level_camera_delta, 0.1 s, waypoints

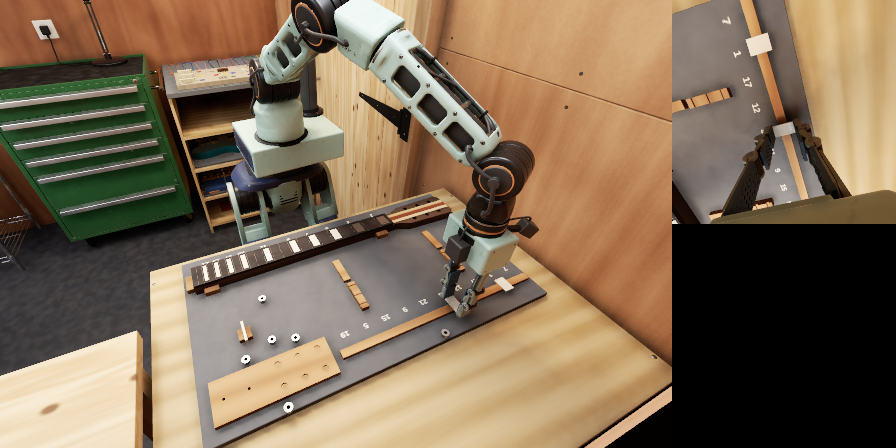R 229 514 396, 0 100 0, 41 0 -91, 34. Base. Camera 561, 0 64 77, 100 1 0

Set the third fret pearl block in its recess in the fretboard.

R495491505500500499497 B500500500
